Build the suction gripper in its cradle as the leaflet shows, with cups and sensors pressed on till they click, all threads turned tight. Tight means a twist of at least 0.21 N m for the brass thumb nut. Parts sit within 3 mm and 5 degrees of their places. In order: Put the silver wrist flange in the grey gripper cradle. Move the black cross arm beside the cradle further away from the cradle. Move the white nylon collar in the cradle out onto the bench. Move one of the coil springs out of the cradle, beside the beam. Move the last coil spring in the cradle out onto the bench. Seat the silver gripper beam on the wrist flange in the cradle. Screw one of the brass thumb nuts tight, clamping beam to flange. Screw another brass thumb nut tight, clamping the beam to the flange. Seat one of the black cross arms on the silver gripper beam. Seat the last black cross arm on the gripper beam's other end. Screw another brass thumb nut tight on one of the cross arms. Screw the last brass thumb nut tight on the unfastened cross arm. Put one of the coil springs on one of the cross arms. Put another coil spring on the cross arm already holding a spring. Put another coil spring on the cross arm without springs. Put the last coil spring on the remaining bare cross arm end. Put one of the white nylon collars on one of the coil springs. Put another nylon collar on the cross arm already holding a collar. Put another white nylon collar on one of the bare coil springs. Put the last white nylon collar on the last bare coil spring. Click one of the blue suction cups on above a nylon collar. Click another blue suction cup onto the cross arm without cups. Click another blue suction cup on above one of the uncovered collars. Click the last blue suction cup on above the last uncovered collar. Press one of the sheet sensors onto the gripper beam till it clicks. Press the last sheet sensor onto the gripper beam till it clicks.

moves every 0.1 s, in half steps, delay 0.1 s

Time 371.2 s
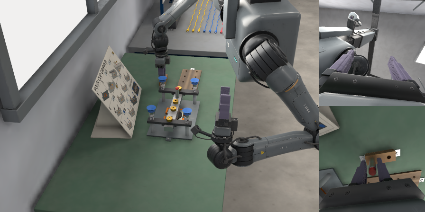C534 R494785743500600500521500598030e547663746 L545673529508405531487468406094e629723531

R500498500500500500470
hold
R500500500
hold
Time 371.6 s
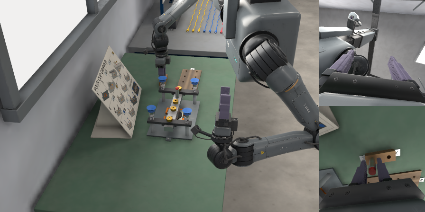C534 R494785743500600500521500598022e547663746 L545673529508405531487468406094e629723531

hold
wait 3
R500480500
R500458500
R499442498
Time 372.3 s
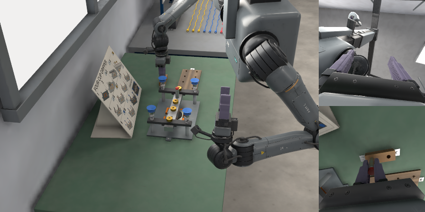C534 R494783743500600500521500598017e548663747 L545673529508405531487468406094e629723531

R495432494
R483422470
R470420440
R460440412
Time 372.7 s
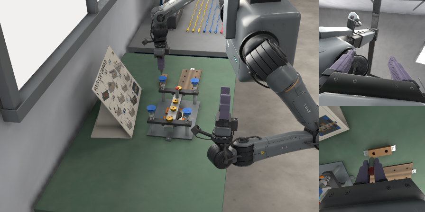C534 R492768740500600500521500598017e554660748 L545673529508405531487468406094e629723531

R456462394
R462478385
R471486380e426498478
R481492377e428496473
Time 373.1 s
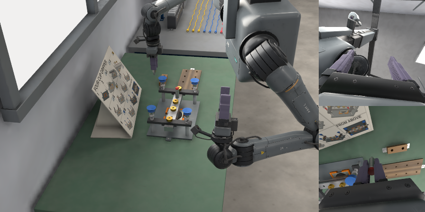C534 R483758718500600500521500598017e544659746 L545673529508405531487468406094e629723531

R491494377e425500468
R504498377
R515498378
R526500379
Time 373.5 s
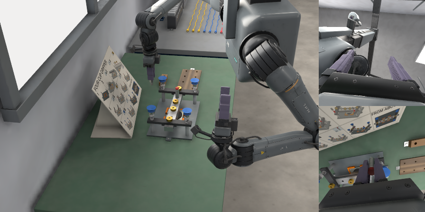C534 R481756690500600500521500598017e528659739 L545673529508405531487468406094e629723532

R534500383
R547504386e430506441
R555506389e426492433
R560510396e427494425
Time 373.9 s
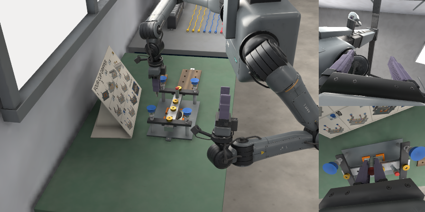C534 R489757664500600500521500598017e512662728 L545673529508405531487468406094e629723531

R560514408e433498416
R547522437e454508437
R528528465e476518460
R513520487
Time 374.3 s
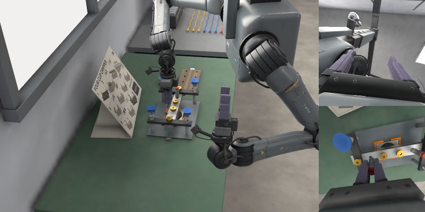C534 R501760644500600500521500598017e498661711 L545673528508405531487468406094e629723532

R502506496
hold
R500500500
R501502502
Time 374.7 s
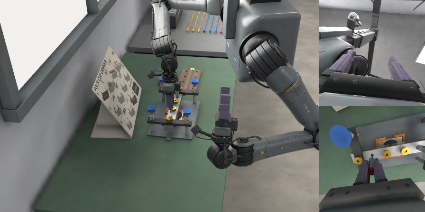C534 R503763642500600500521500598017e497663709 L545673529508405531487468406094e629723532

R503514500
R503524500
R503524500
R501520502
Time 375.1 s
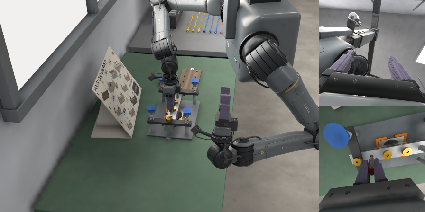C534 R503766642500600500521500598017e497665709 L545673529508405531487468406094e629723532

R500518500
R500516500
R500510500
hold
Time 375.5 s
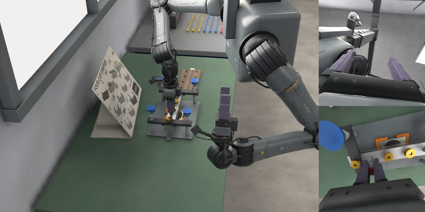C534 R503770642500600500521500598017e497668708 L545673529508405531487468406094e629723532

hold
R500506500
R500514500
R500518500
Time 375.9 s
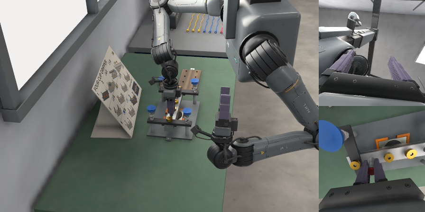C534 R503771643500600500521500598017e497669708 L545673529508405531487468406094e629723532

R500518500
R500518500
R500520500
R500516500
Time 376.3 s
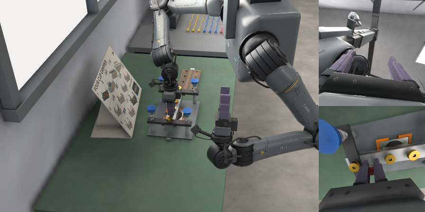C534 R503774642500600500521500598017e497671708 L545673529508405531487468406094e629723531

R500508500
R500502500
R500496500
R500494500
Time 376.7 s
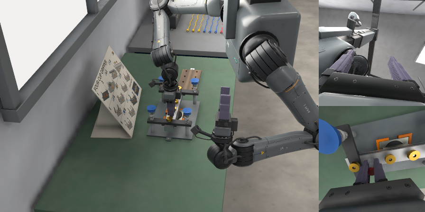C534 R503774642500600500521500598017e497671708 L545673529508405531487468406094e629723531

hold
hold
R500500500
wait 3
R500500500500500500510
R500500500500500500509
hold
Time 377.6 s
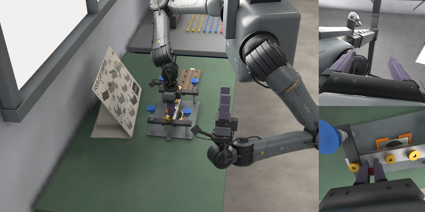C534 R503774642500600500521500598017e497671708 L545673529508405531487468406094e629723532

hold
R500490500
R500462500
R501440489
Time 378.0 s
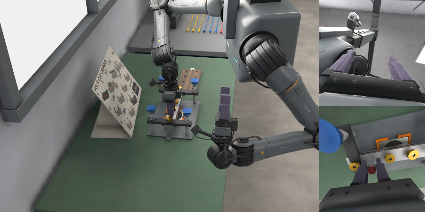C534 R503772642500600500521500598026e497670708 L545673529508405531487468406094e629723531

R506434459
R509436428500500500534e455444421
R512442406e447428392
R514446402e459436382
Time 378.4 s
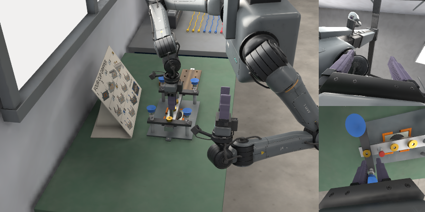C534 R505757631500600500521500598026e492661700 L545673529508405531487468406094e629723532

R515448401e472440382 Le500498500
R515448401e483450393
R513446398e495444394
R515450401e504444397
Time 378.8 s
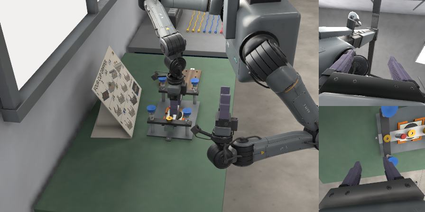C534 R508745609500600500521500598060e485647674 L545673529508405531487468406094e629723532

R515452403e510456407
R514462415
R510480438
R506494462500500500500
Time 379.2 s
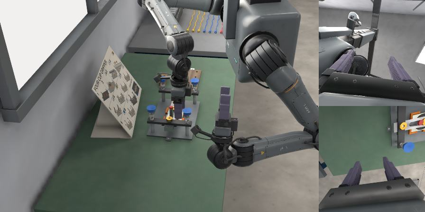C534 R511736589500600500521500598060e487638653 L545673529508405531487468406094e629723532

R502500483
R499500496
hold
hold
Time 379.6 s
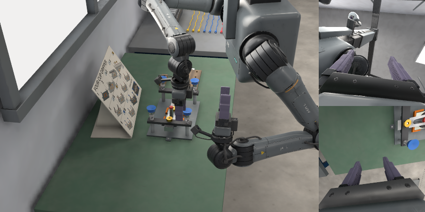C534 R511736585500600500521500598060e488638648 L545673529508405531487468406094e629723532

hold
hold
hold
hold
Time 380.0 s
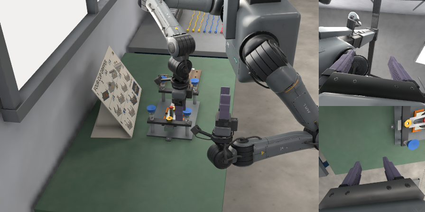C534 R511736585500600500521500598060e487638649 L545673529508405531487468406094e629723532

hold
hold
hold
hold
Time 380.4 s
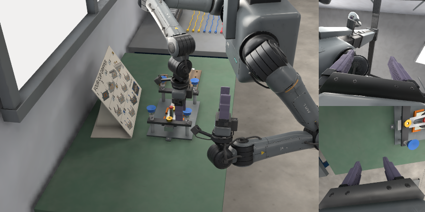C534 R511736585500600500521500598060e487638649 L545673529508405531487468406094e629723532

done
